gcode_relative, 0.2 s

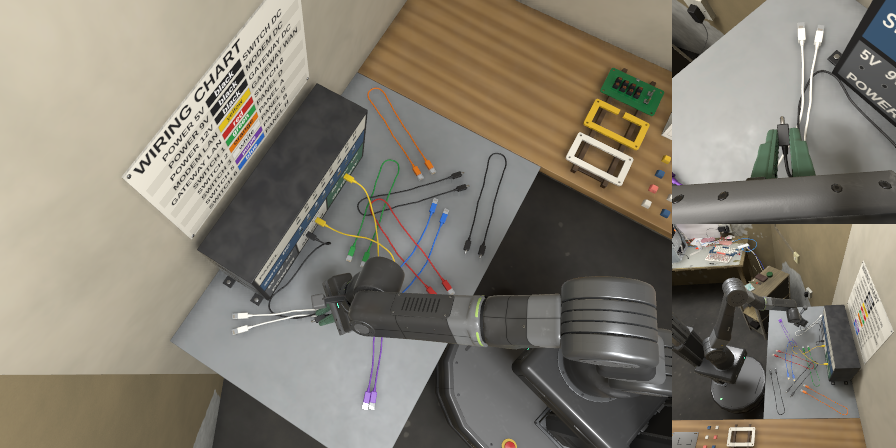R 547 381 842, 20 47 -86, 91 -41 -1, 12. Base. Camera 436 434 1878, 23 -20 -95, -68 -73 -1

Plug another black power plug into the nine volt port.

G91 G1 X7.5 Y-2.2 Z0.9 A0.1 B0.0 C-9.0 S0.0
